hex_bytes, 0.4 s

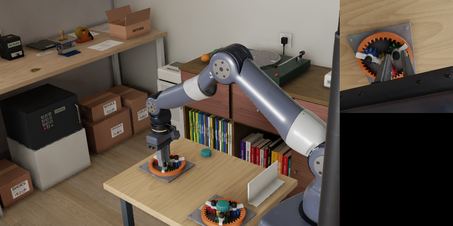R -75 819 1346, 0 100 0, -61 0 -79, 22. Base. Camera 1670, -3 43 90, 100 7 0

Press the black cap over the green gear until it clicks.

8087FF789800800800CDA800800800
